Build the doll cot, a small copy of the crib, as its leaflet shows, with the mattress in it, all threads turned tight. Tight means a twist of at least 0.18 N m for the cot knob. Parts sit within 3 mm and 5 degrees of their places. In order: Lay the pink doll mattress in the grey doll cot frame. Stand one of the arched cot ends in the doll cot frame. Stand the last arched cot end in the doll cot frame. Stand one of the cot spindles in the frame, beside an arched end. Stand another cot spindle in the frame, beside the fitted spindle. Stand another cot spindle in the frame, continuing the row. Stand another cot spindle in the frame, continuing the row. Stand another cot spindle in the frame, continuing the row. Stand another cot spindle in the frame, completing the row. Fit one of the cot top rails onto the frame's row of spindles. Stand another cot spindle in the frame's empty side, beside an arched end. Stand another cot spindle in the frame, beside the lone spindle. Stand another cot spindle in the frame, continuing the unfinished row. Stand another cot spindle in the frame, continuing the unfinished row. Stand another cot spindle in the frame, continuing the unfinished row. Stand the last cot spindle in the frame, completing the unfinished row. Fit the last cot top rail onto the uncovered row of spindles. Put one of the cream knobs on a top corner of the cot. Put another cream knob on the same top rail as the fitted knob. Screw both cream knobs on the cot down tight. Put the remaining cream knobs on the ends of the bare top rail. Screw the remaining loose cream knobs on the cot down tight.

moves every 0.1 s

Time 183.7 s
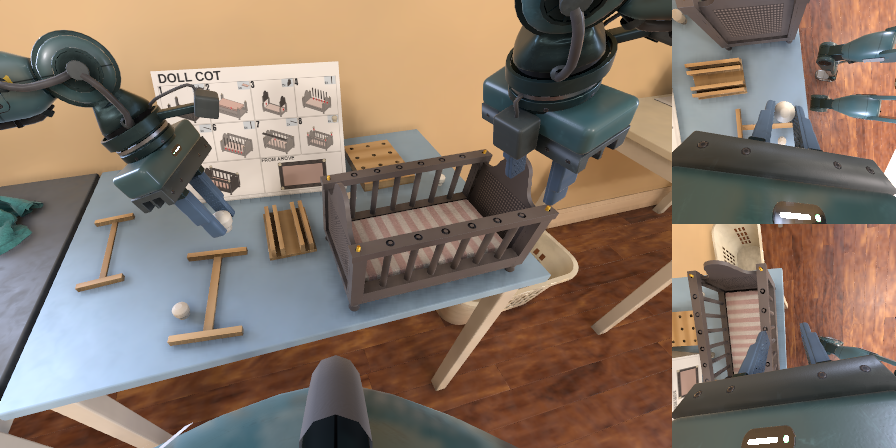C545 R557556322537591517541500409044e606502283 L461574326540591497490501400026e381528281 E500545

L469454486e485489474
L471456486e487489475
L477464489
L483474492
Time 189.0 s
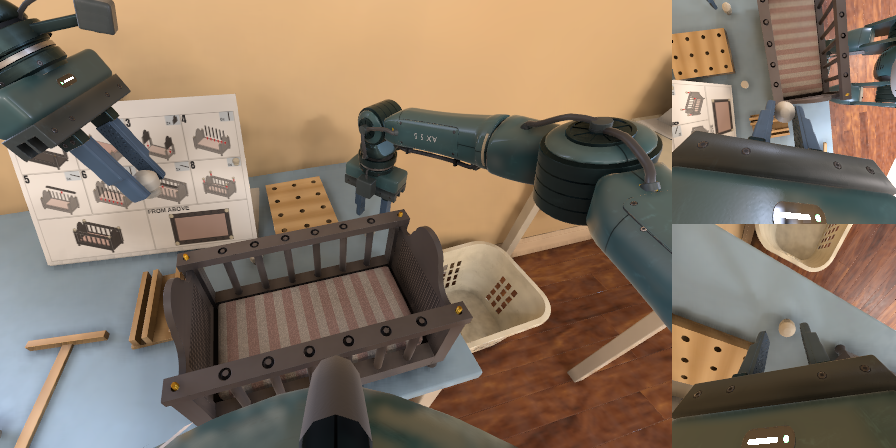C545 R520617372500600500581500442044e561544313 L448556320540592496490500401026e375523270 E500545

hold
hold
R500509496
R499518492
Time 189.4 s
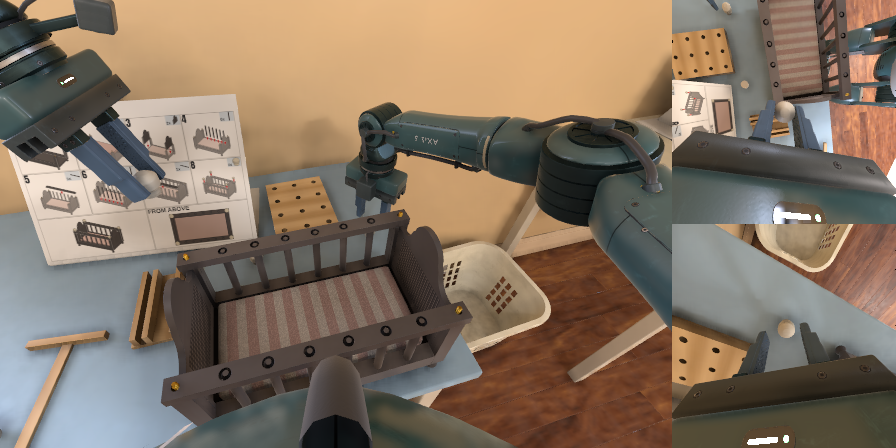C545 R520619371500600500581500442044e562545313 L448556320540592496490500401026e375523270 E500545

R499523493
R499520498
R500513500
hold
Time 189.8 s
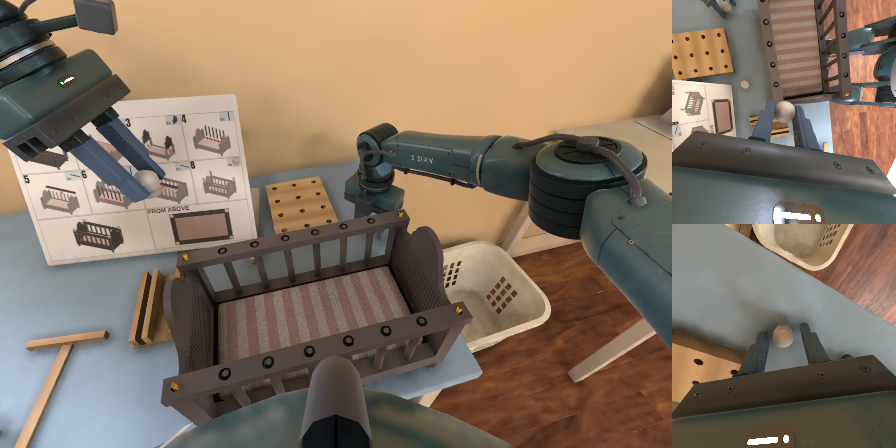C545 R520626370500600500581500442044e561549312 L448556320540592496490500401026e375523270 E500545

hold
R500500500500500500460
R499500500500500500460
R499500500500500500460
R500500500500500500467
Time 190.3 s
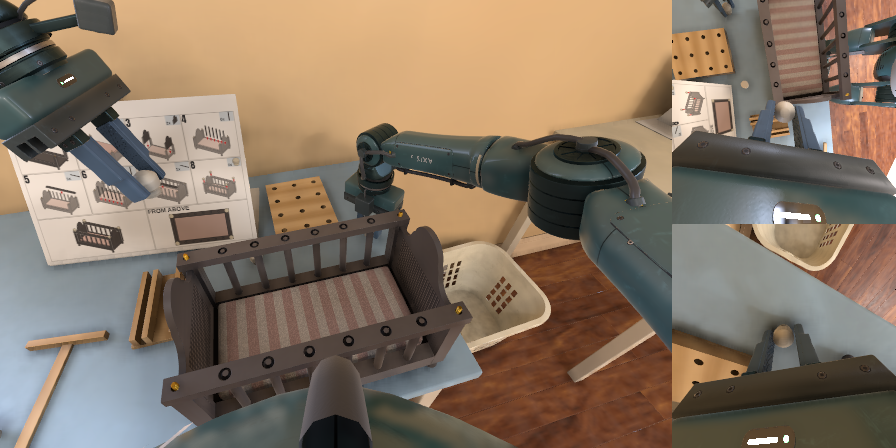C545 R519626370500600500581500442027e561549312 L448556320540592496490500401026e375523270 E500545

hold
hold
hold
hold
R501486498500499500500 L500510500500496500500
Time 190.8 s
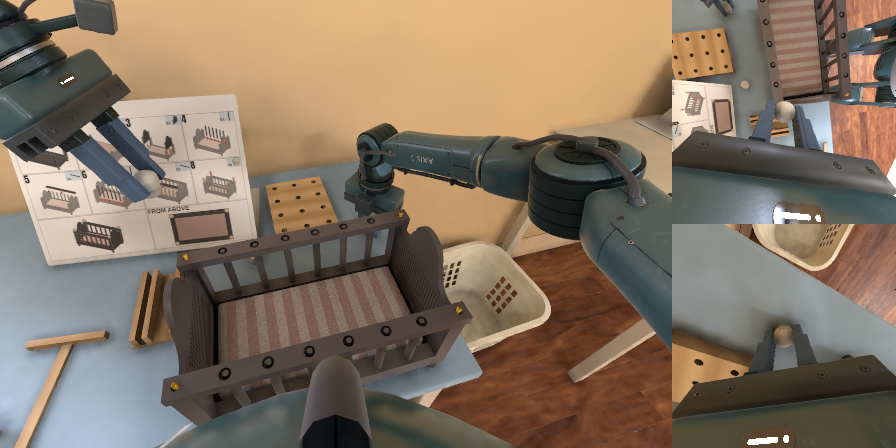C545 R519626370500600500581500442026e561549312 L448556320540592496490500400026e375523270 E500545

R502471494500497500500 L500520500500492500500
R503457487500491500500 L500526500500488500500
R505451479500485500500 L500528500500485500500
R507446476499480500500 L500529500500484500500
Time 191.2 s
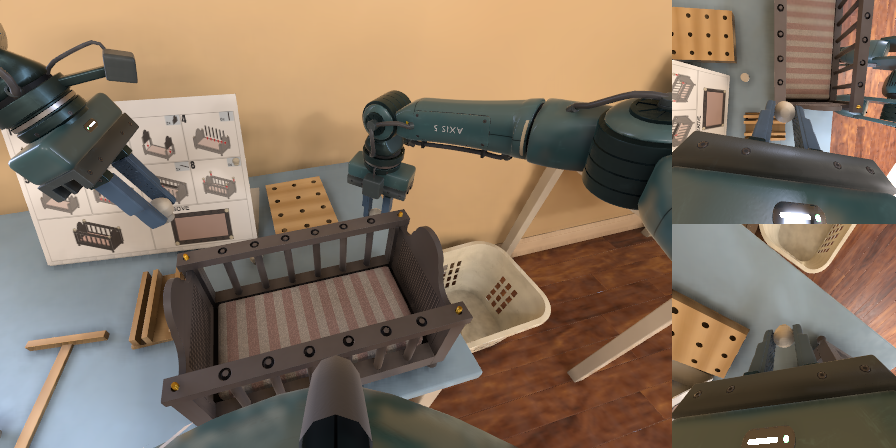C545 R521607364500600501589501455026e571539312 L448567320540592503509500400026e373527267 E500545

R507444475499476500500e526464492 L500528500500485500500
R507444474499473499500 L500526500500488500500
R507448473499472499500 L500521500500491499500
R508460471498471500500 L500512500
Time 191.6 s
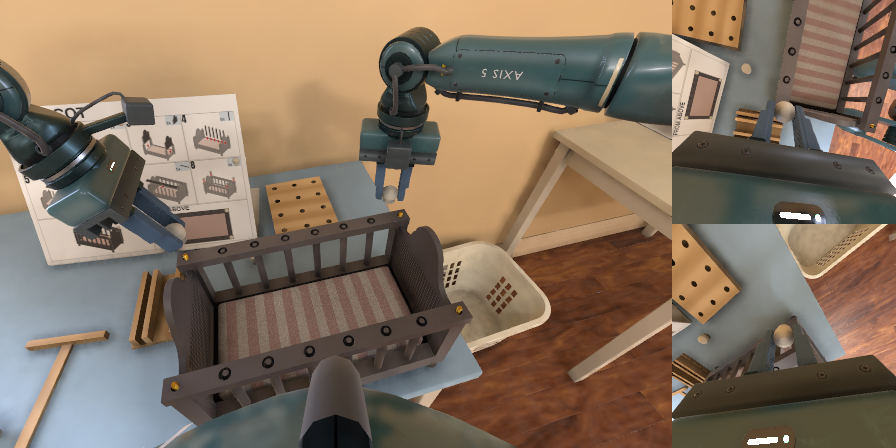C545 R524584352500600501600500493026e582525308 L448577320540591510525499403026e371530264 E500545

R508473471498471500500 L499504500500498500500
R507484472499476500500
R506490476499482500500
R504496485499490500500
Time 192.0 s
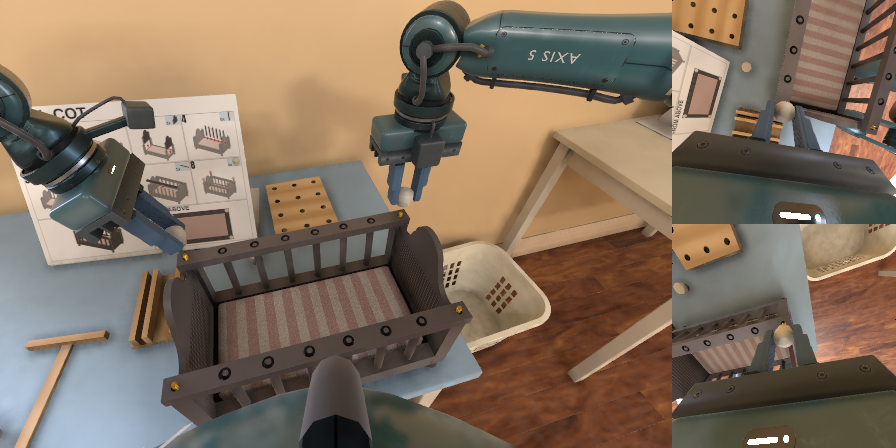C545 R527578342500600500597500523026e590521304 L448578320540591510526499403026e371531264 E500545

hold
R500500500
hold
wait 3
L500500499
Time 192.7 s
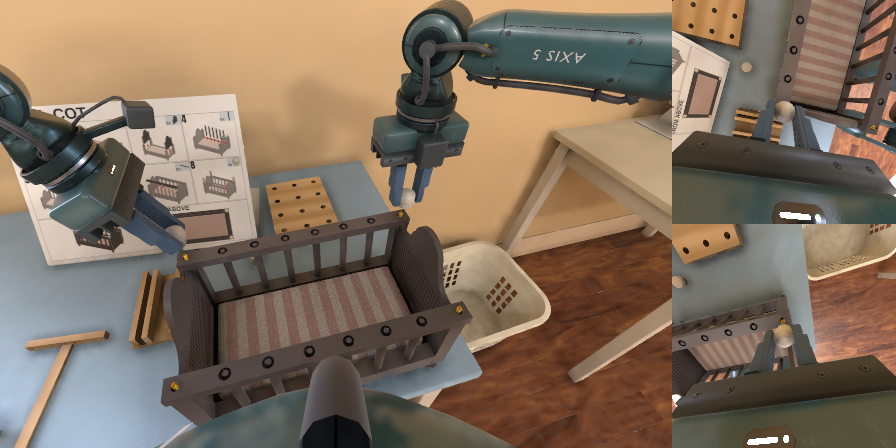C545 R527578341500600500597500526026e591521303 L448578320540591510526500403026e371531264 E500545

hold
hold
hold
R499506502 L500508500501500500500
R498512503 L500514500502500500500
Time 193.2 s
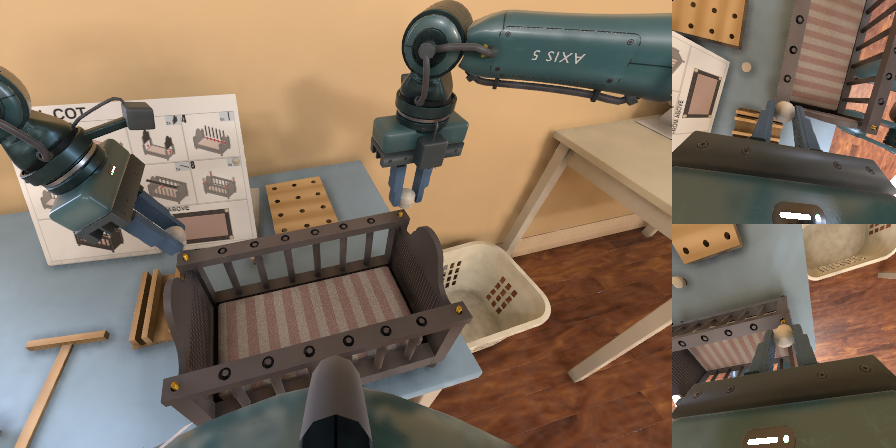C545 R527579342500600500597500526026e591521303 L448579320539591511526500403026e370531263 E500545

R499513503 L500515500
R499510502 L500511500
R500508501 L500508500
R500506500 L500506500
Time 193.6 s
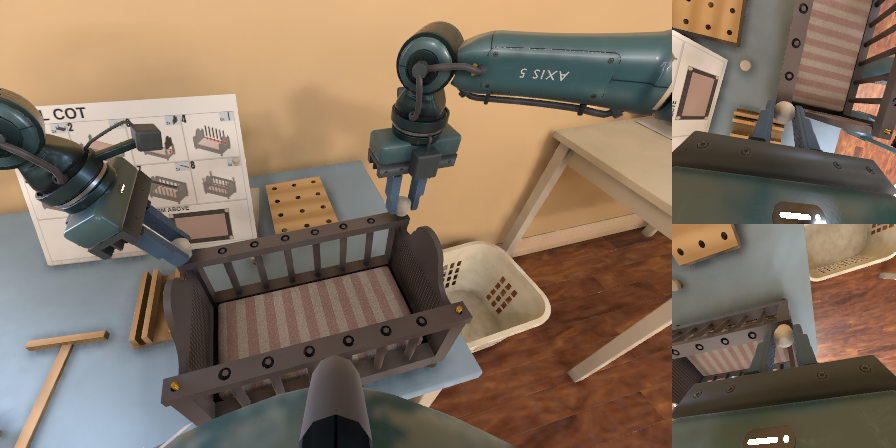C545 R526583342500600500597500526026e590524304 L448584320540591512526501403026e370533263 E500545

R500504500 L499505500
hold
L500502500500500500500
hold
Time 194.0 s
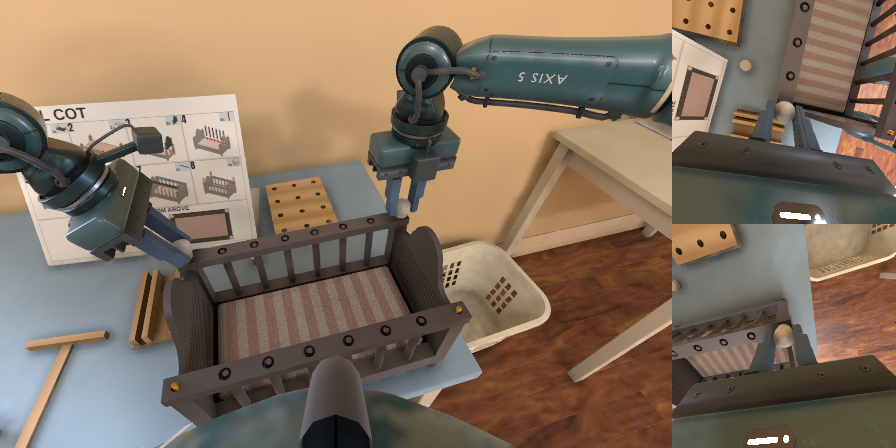C545 R526584342500600500597500526026e590524304 L448584320540591512526501403026e370533263 E500545

L500502499500500500515
hold
hold
L500500501
